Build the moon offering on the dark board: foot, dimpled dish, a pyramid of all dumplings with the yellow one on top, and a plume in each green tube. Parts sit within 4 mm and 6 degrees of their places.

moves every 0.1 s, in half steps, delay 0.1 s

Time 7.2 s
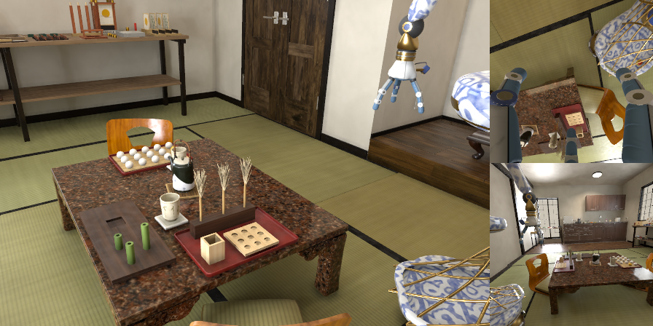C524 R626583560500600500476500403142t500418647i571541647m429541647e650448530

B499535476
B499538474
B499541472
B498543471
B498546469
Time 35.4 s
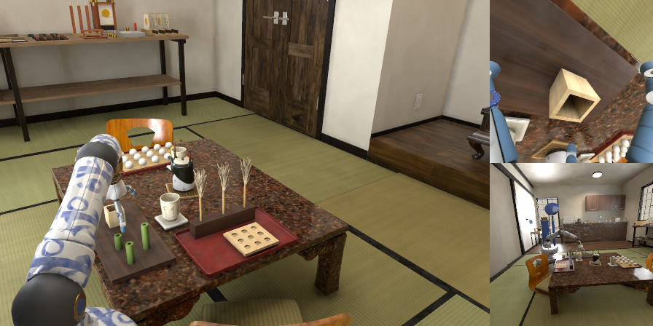C524 R382676537487597522447474581142t500398634i588551634m412551634e411587448

R531424448t500502501i499500500
R541424438t500509505i491495505m508495505
R550436427t500502502i499500500m501500500
R558450423t500499499i499499501
R568468422t500504503i492495505m506497504
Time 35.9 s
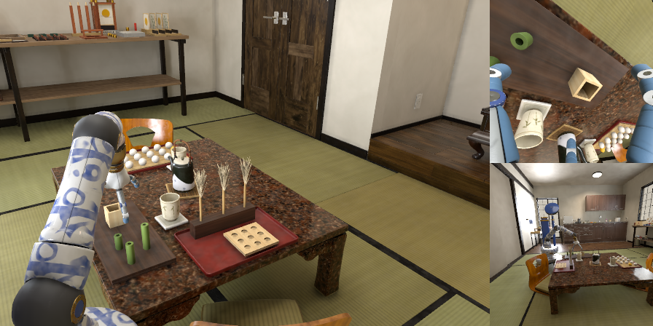C524 R393658521487596523448473581142t500402636i584549636m414549636e420565432

R576484426t500500501i500500501m501499501
R585496432t500503502i495497503m507495505
R591508437t500498499i504502497m498501499
R597516447498500502500
R598520457
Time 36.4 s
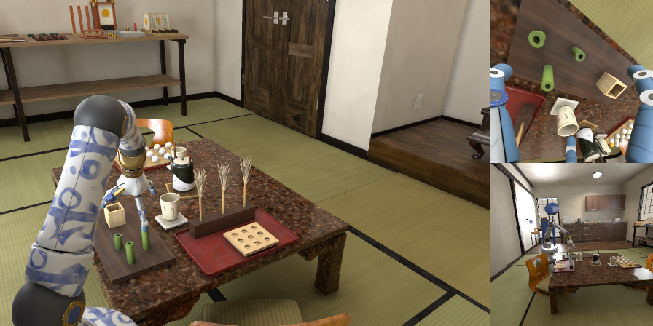C524 R415656502487596523448473581142t500403637i582547638m417548638e431555417

R600524465
R601526473
R605528481500500500500
R606526489
R608524494
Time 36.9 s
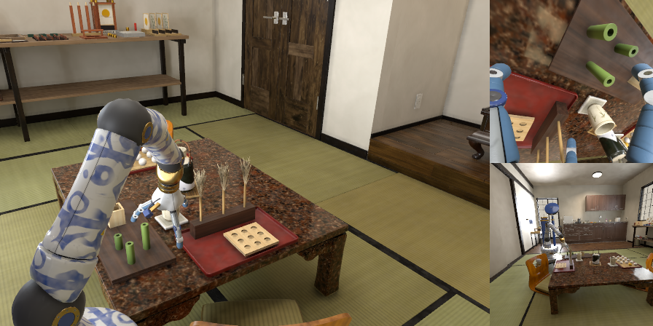C524 R443663495485596523448473581142t500402637i584548636m415549637e445558414

R608522502
R609522508
R607520513
R607518517
R605516521502500500500
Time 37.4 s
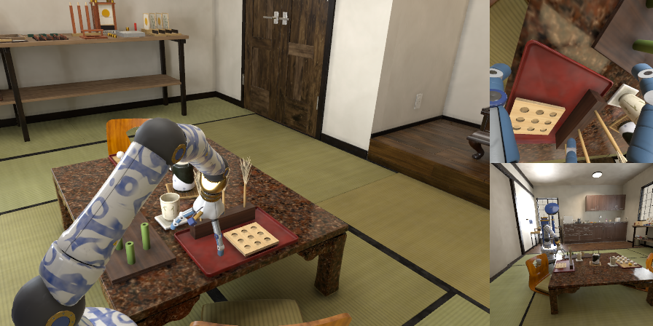C524 R472669496485596522448473581142t500402637i584548636m415549637e459569416

R605516523
R605516525
R604518529
R598518529
R579514524
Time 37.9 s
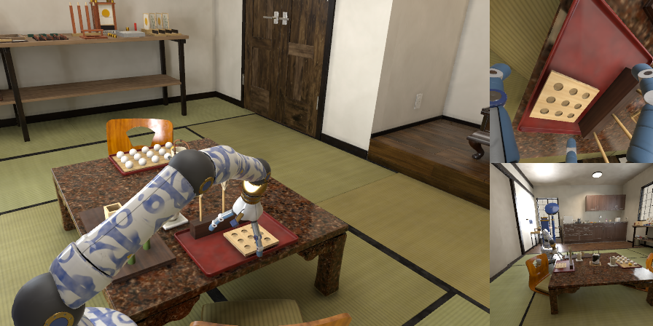C524 R500673503484596523447472580142t500402637i584548636m415549637e471591424

R555510517
R531504510
hold
R502500504
R500500502500502500500
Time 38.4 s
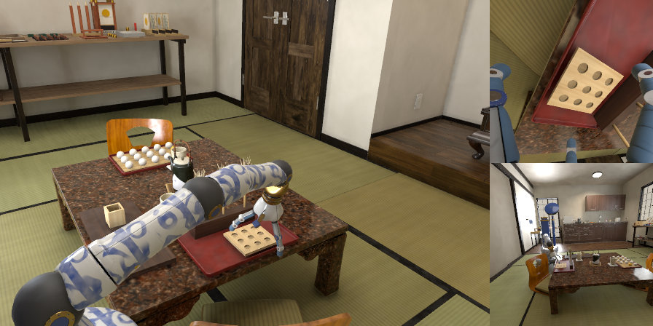C524 R511675506485596523447472580142t500402637i584548636m415549637e472602427

hold
hold
R494508502
R490520507
R488536509
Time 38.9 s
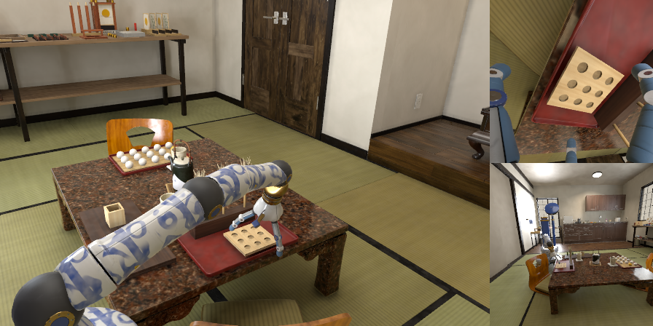C524 R510676507485596523448472581142t500402637i584548636m415549637e472602428

R488548509
R492548506
R496544502t500502502i500500501m502499502
R500536500t500503502i499500501m505497503
R500526500t500508504i492496505m511493506
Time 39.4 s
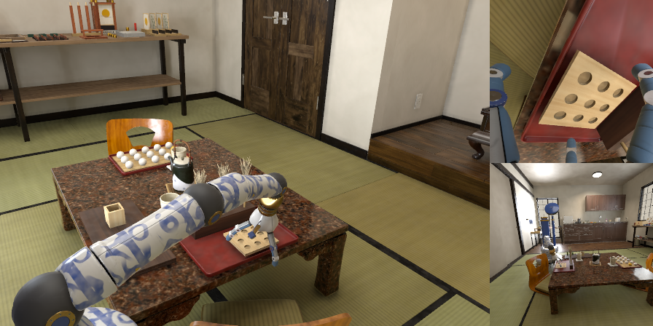C524 R508688508485596523448472581142t500403638i585549636m416548638e472608429

R500514500t500501500i498499501m501500500
Rm497502498
hold
Rt500500501i500500501m500500501
Rt500507505i495497505m507496505
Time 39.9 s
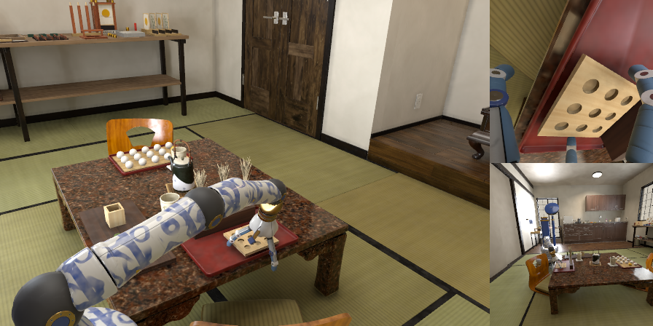C524 R508691508485596523448472581142t500405638i582547638m418547638e472609430

Rt500511507i492495507m510494507
Rt500512506i490494507m510494506
Rt500501500i496498502m502499501
Rt500506502i486492505m513493505
Rt500516504i472484507m527485507
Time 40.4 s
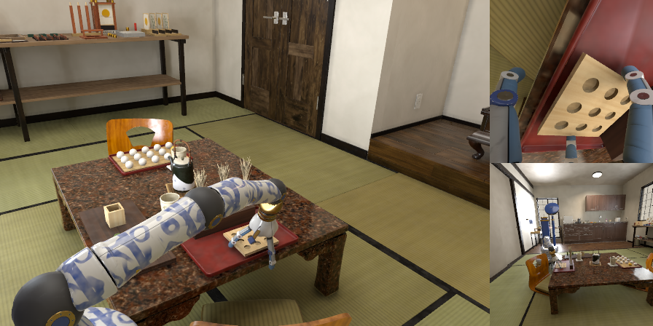C524 R508691508485596523448472581142t500416644i576543644m425543644e472609430

Rt500525505i461478507m539478507
Rt500520503i461481506
Rt500487497i497502502m503502502
Rt500484497i496505502m504508502
Rt500485496i495506502m506508502
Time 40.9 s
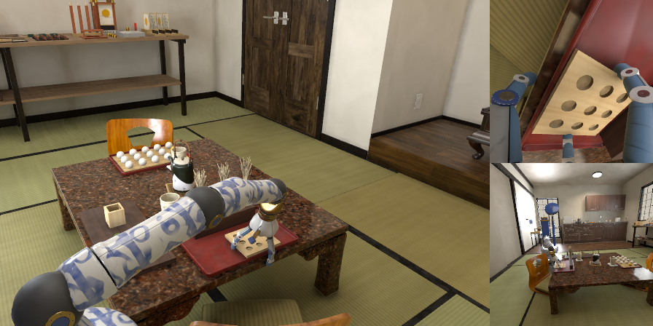C524 R508690508485596524448472581142t500426648i575535645m425535645e473609429

Rt500497499i493504502
Rt500502501i491503503m509502503
Rt500503501i489503503m510501503
Ri488502503m511500503
Ri487500504m512498503
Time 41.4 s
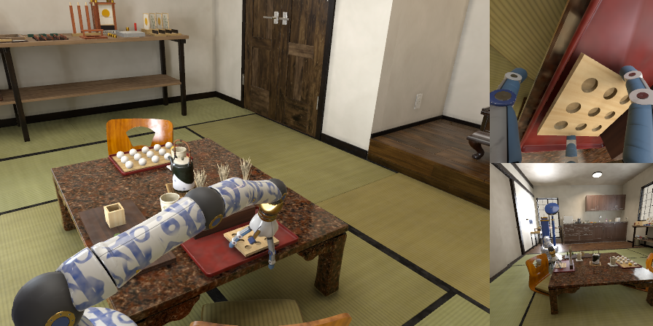C524 R508691508485596523448472581142t500420647i575543644m425543645e473609429

Ri486498505m513497504
Ri485497505m514497504
Ri484496505m515497505
Ri483496505m516496505
Ri482495506m517496506
R500496500i481495506m518495506
R500484500i481494506m519495506
R498474498i480494506m520495506
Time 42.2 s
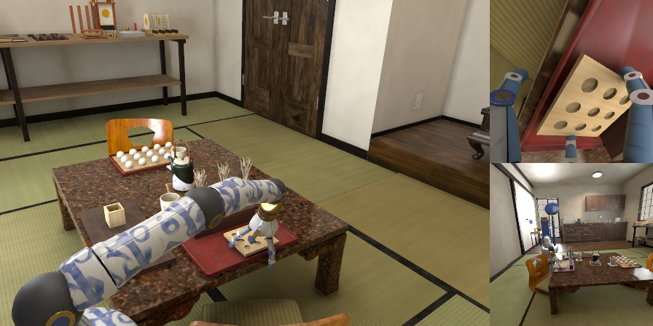C524 R508690508485596523448472581142t500420647i574542645m426541644e472608429

R494470492i479495506m521496506
R481470483i478495506m522495506
R460468466i477495506m523495506
R439464451i476495506m524495507
R429462442i475496506m525495507
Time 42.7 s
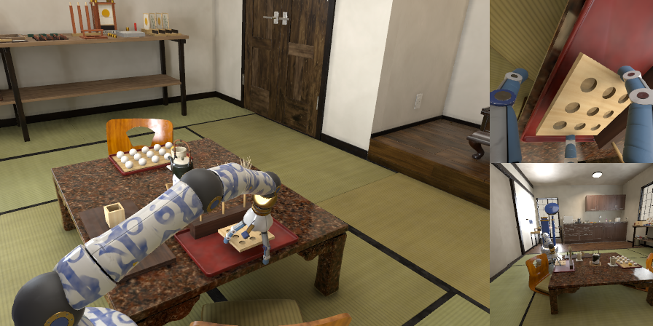C524 R500682501486596524448472581142t500420647i574540645m426540645e471590422

R419460442i474496506m526495507
R415458446m527495507
R413456450i473496507m528496507
R412456458i472496507m529496507
R406456469i471496507m530496507
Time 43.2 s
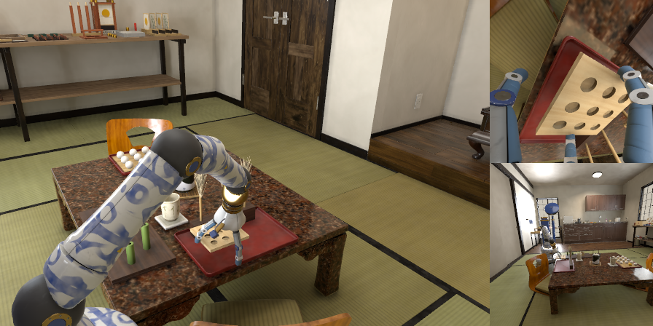C524 R477671487486596524448472581142t500420647i574540645m427540645e460565410

R405456485i469495507m530496506
R404456503i468495507m531496506
R405458525i467495507m532496506
R412462543i466495507
R421468560i465495507m533496506
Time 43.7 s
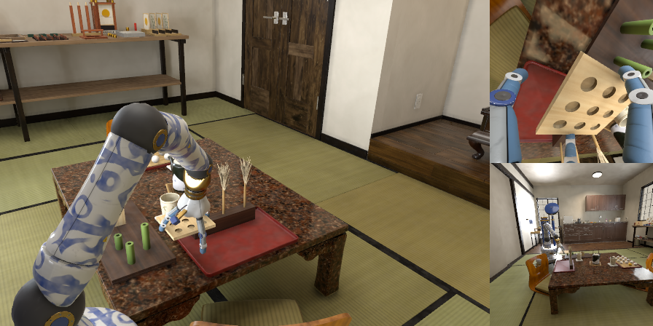C524 R452660490486596523448473581142t500420647i574540645m427540645e446556409

R426474572m534496506
R430482578i463495506m535496506
R430486582502500500500
R432490580i462495506m536496505
R430496580i461495506m537496506
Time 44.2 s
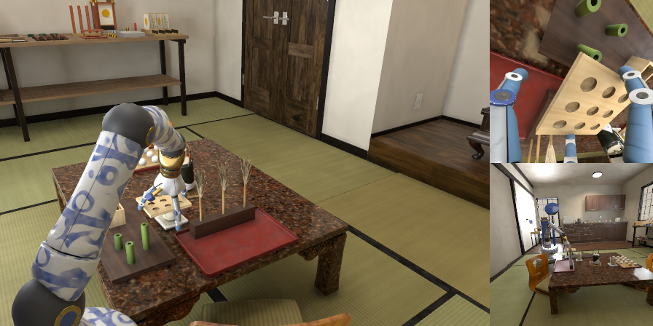C524 R433655511486596523448473581142t500420647i573540645m427540645e438561423

R426502574i460495506m538496506
R419508566m539496506
R413514557i459495506m540496506
R408520547i458495506
R406528533i457495506m541496506
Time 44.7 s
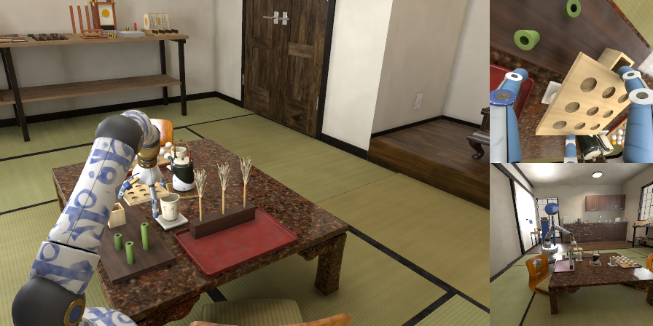C524 R410658528485596523448473581142t500420647i573540645m427540645e427572437

R405534521m542496505
R408536509i456495505m543496505
R422534500i455495505m544496505
R448526497i454495505
R470516498i453495505m545496505
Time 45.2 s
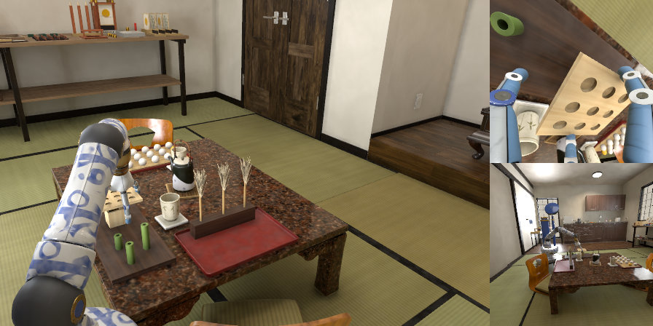C524 R388667531486596523448473581142t500420647i573540645m427541645e416577442

R488506499m546495505
Ri452495505m547495505
Ri451494505
Rm548495505
Ri450495505m549495505
Ri449495504m550495504
R500502500496500502500
R500506500492500504500i448494504m551495504
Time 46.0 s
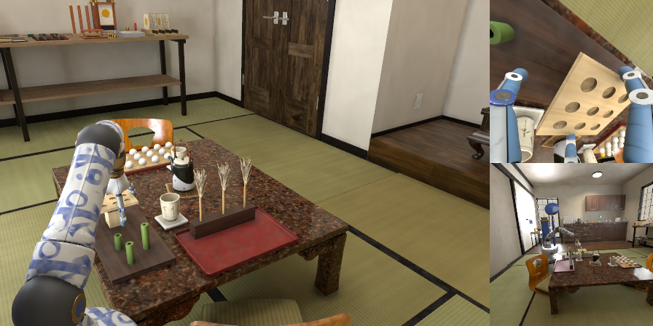C524 R387668530485596523448473581142t500420647i573541645m427541645e415578443

R500510502490500507500m552495504
R500510502490500507500i447494504
R500512502492502504500m553494504
R500510502
R500508500i446495504m554495504
